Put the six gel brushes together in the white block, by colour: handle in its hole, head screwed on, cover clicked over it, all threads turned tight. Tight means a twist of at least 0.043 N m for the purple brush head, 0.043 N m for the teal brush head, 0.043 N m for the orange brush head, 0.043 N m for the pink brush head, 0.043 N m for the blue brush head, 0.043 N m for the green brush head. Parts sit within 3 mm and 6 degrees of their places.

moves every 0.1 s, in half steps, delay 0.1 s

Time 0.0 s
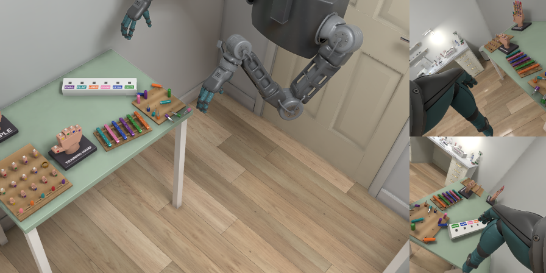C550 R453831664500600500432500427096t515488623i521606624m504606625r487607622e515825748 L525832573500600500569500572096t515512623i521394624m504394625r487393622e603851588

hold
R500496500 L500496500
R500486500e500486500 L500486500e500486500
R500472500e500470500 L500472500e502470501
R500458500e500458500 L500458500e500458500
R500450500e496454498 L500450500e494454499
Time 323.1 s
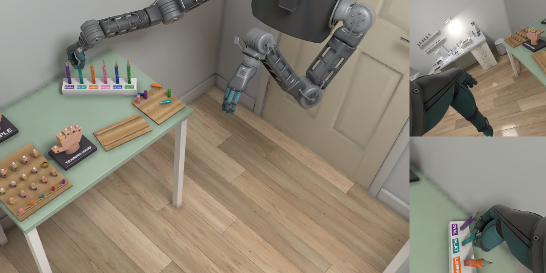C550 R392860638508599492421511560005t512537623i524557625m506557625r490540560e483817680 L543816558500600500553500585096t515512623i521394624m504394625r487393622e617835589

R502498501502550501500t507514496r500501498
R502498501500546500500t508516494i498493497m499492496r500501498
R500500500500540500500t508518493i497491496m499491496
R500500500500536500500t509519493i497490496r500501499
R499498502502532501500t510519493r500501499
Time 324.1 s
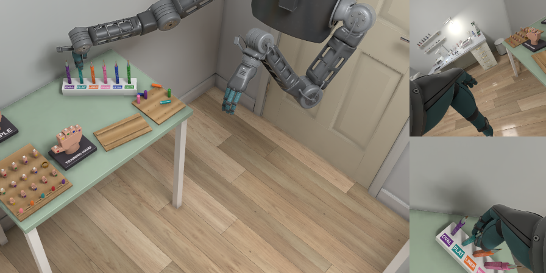C550 R393860638502599490473510596002t510539623i524556625m505555623r490543556e479809662 L543816558500600500553500585096t515512623i521394624m504394625r487393622e617835589

Rt512517494m500497499
Rt505507498i499495498m500498500
R499498502500502500500t500499500i500501500m500501500
Rt500498500i500503500m500502500
R498496499t500496500i500505500m500505500
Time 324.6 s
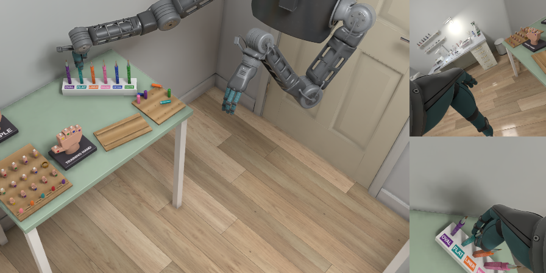C550 R393860638501599490474510596003t509538623i525558625m505554623r490543556e479809662 L543816558500600500553500585096t515512623i521394624m504394625r487393622e617835589

R498484499t500496500
R501466498
R500444500t502497500i499502500m500503501r500498504
R500426500t504497501m501504502r500499505
R498424499t504497501m501504502r500499505
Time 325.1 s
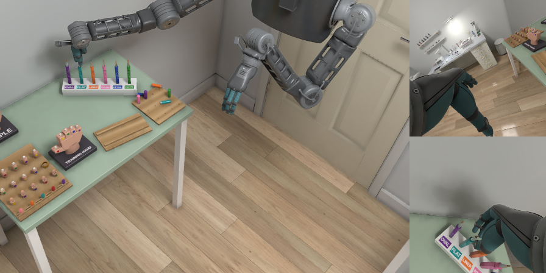C550 R393851638501599490474510596013t510533623i524563625m505559623r490542557e479808663 L544816558500600500553500585096t515512623i521394624m504394625r487393622e617835589

R499438497t503498501r500499506
R500464500t502499501m501502501r500499505
R500484500r500499504
Rr500500502
R500500500
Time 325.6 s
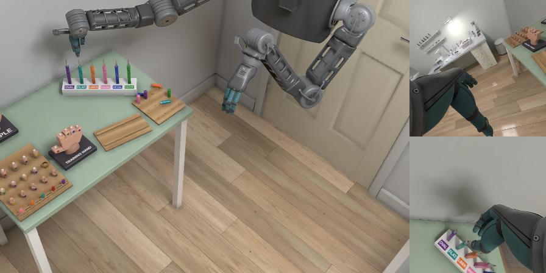C550 R392840638501599490474510596018t514530625i524563625m506563625r490540565e477805663 L543816558500600500553500585096t515512623i521394624m504394625r487393622e617835589

Rr500500501
B500499503
B499495515
B497488532
R500500500 B495481549
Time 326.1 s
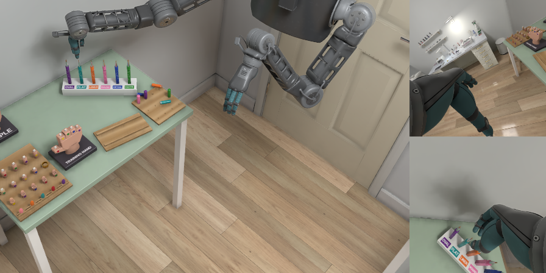C550 R392840633502599490472510595018t514530625i524563625m507563625r490540566e476805662 L545816557500600500551500586096t515512623i521394624m504394625r487393622e617835590

B494476561
B493474568
B491474569
B490477565
B491481554
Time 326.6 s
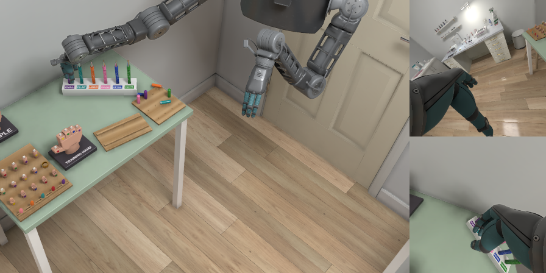C550 R393840595504599491451510587018t514530625i524563625m507563625r490540566e469805643 L559816555499600500530500595096t515512623i521394624m504394625r487393622e622835602

B493487539
B496493521
hold
hold
R499500502500498500500 B500500500
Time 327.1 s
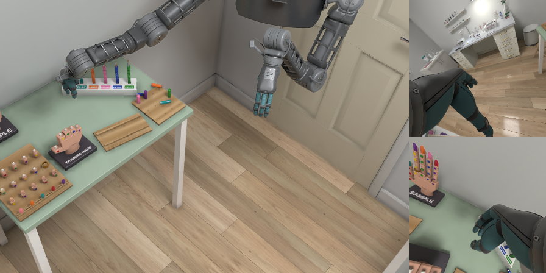C550 R397840580505599491443510581018t514530625i524563625m507563625r490540566e467805632 L566816556500600500521500598096t515512623i521394624m504394625r487393622e624835611

R495498515500486500500
R491496531500472500500
R488496543500462500500
R489496545500460500500
R488498543500460500500
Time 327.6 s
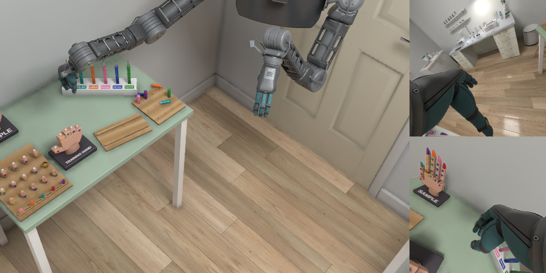C550 R395839586506600492427510568018t514530625i524563625m507563625r490540566e466810641 L566816556500600500521500598096t515512623i521394624m504394625r487393622e624835611

R487498545501462498500
R487500545501462498500
R487500545500462500500
R487500545500462500500
R487500545498462499500
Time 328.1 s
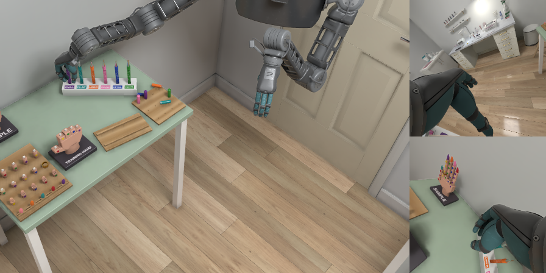C550 R392839597508600495408509539018t514530625i524563625m507563625r490540566e463814659 L566816556500600500521500598096t515512623i521394624m504394625r487393622e624835611

R487500545498460499500
R486502546500460500500
R488502547500462500500
R487502545500462500500
R488504543500462500500
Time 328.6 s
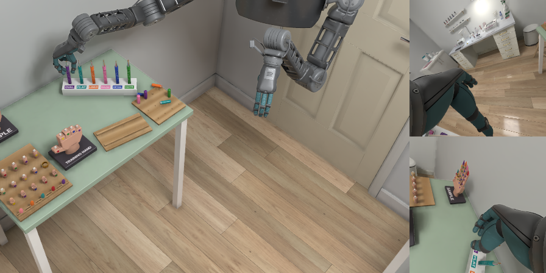C550 R389839609509600498401510504018t514530625i524563625m507563625r490540566e464816676 L566816556500600500521500598096t515512623i521394624m504394625r487393622e624835611

R487504545500462500500
R489504545501462498500
R489506545501462498500
R487506545500462500500
R487508545500462500500
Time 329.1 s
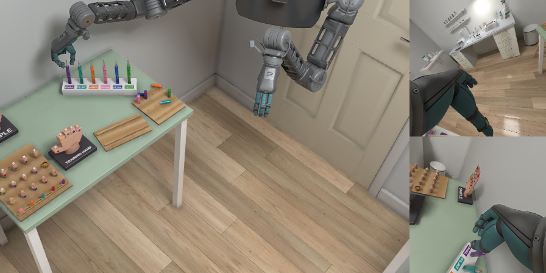C550 R385840621510600502405510470018t514530625i524563625m507563625r490540566e466817687 L566816556500600500521500598096t515512623i521394624m504394625r487393622e624835611

R489510545500460500500
R490510544500460500500
R489514545500462500500
R488518543502462501500
R491532535502468501500
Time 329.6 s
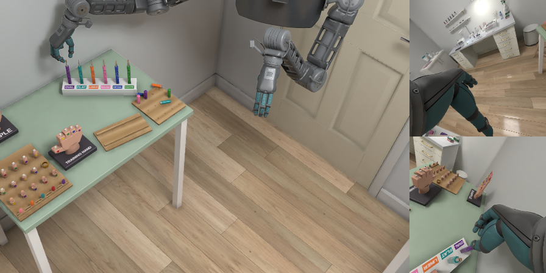C550 R382843632508600505421509439018t514530625i524563625m507563625r490540566e468816694 L566816556500600500521500598096t515512623i521394624m504394625r487393622e624835611

R493544525500474500500
R498552514
R500554504500494500500
R500546500
R500536500
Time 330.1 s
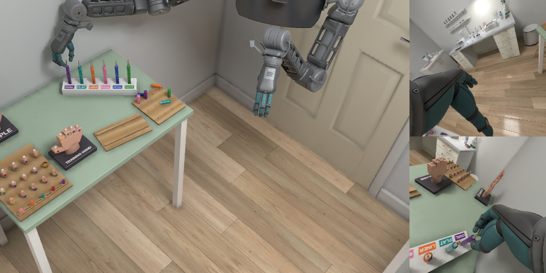C550 R381855637507600507432510428018t514530625i524563625m507563625r490540566e470818696 L566816556500600500521500598096t515512623i521394624m504394625r487393622e624835611

R498522499
R500512500
R500504500
R500502500
hold
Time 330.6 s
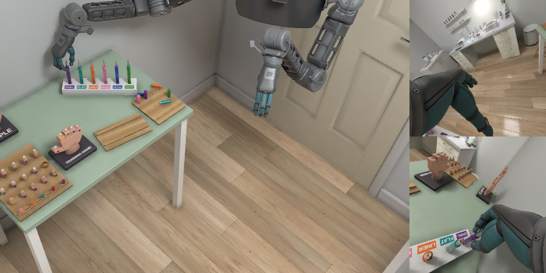C550 R381859637507600507432510428018t514530625i524563625m507563625r490540566e471819695 L566816556500600500521500598096t515512623i521394624m504394625r487393622e624835611

hold
R499500497500502500500t501506500i500496500m500495500
R497500497500504500500
R496500498500508500500t500506500i500495500m500495500
R498500499500516500500t500502500i500499500m500499500
R500502500500550500500t500505498i500498499m500497498r500500499
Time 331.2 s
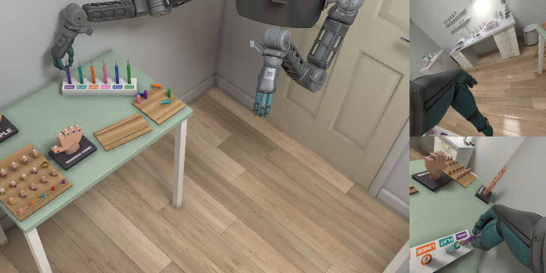C550 R380859636507600506430510430010t515535625i524560625m507559626r490540566e471819695 L566816556500600500521500598096t515512623i521394624m504394625r487393622e624835611

R500502500500586500500t501509497i499497499m499496498r500500497
R500502500500604500500
R500500500500610500500t501509497i499497499m500496498r500500497e506520461
R500498500500610500500t502509497i499496498m500495498r500500497
R499500502502610501500t502510497i499495498
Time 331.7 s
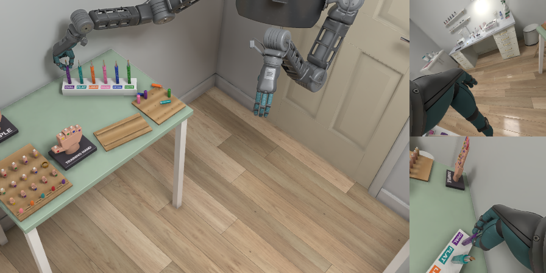C550 R380860636511599500401511492007t515537624i523559625m506558625r490540563e474824689 L566816556500600500521500598096t515512623i521394624m504394625r487393622e624835611

R500500500502610501500r500500497
R500498500500610500500t501509497r500501497
R500498500500610500500
R499500502501610498500r500501497
R499498502501610498500
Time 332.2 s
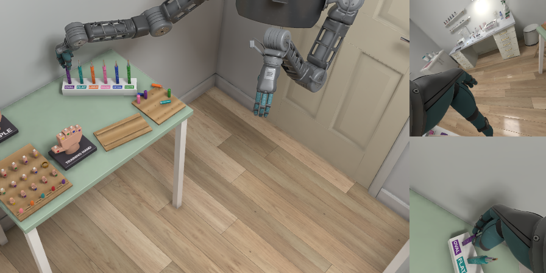C550 R380860636506599490439511578006t515537624i523559625m506558625r490541559e471824669 L566816556500600500521500598096t515512623i521394624m504394625r487393622e624835611

R502498501502608501500
R502498501502600501500r500501499
R502500501500590500500
R500500500500570500500
R502500501501538498500
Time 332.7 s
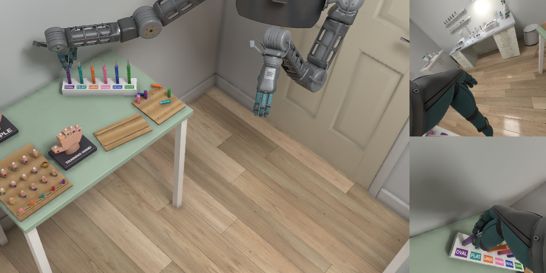C550 R380860637496599488525512596006t515537624i523559625m506558625r490542556e461808648 L566816556500600500521500598096t515512623i521394624m504394625r487393622e624835611

R502500501
hold
hold
R498500499500496500500t501507498i499497499m500497499
R498500499500488500500t500502500i500499500m500499500
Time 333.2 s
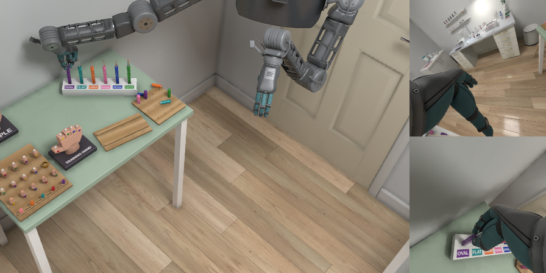C550 R380860637496599489541511591006t515537624i523559625m506558625r490542556e458801646 L566816556500600500521500598096t515512623i521394624m504394625r487393622e624835611

R500500500499460502500t500499500i500501500m500501500
R500500500500430500500t500497500i500503500m500503500e537582545
R504502502502412501500
R500500500500404500500
R498500499500400500500t500498500i500499500r500499502
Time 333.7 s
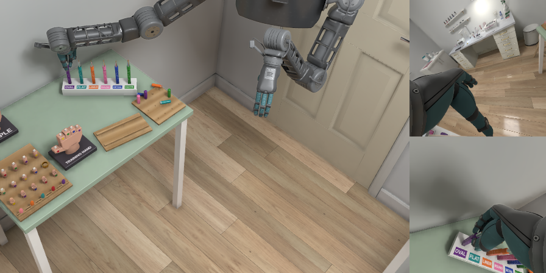C550 R380860637499599489499511599011t515535624i523562625m506560625r490542556e464814654 L566816556500600500521500598096t515512623i521394624m504394625r487393622e624835611

R498500499500398500500t500498500i500499500m500501500r500499505
R500502500500398500500r500498506e527530588
R500500500500400500500r500498506
R500500500500400500500t500499500i500501500r500499505
R500500500498400499500
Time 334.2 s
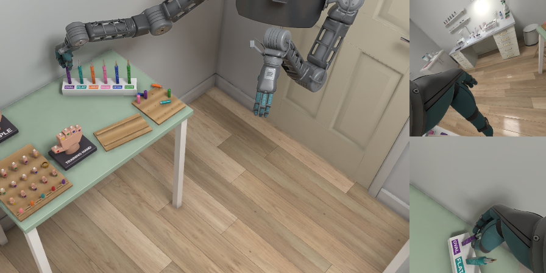C550 R380860636508599493421510560014t515532624i523561625m506562625r490540562e472825675 L566816556500600500521500598096t515512623i521394624m504394625r487393622e624835611

R500498500498398499500
R498498499500398500500r500500501
R498498499500400500500
R498500499500400500500
R500500500498400499500
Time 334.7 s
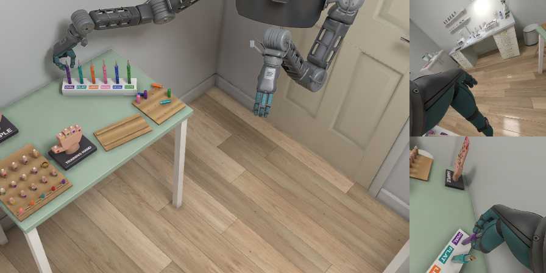C550 R381859636510599502404510475015t515532624i523562625m506562625r490540566e474823692 L566816556500600500521500598096t515512623i521394624m504394625r487393622e624835611

R499500502498400499500
R497498501498428499500
R498500499500466500500
hold
hold
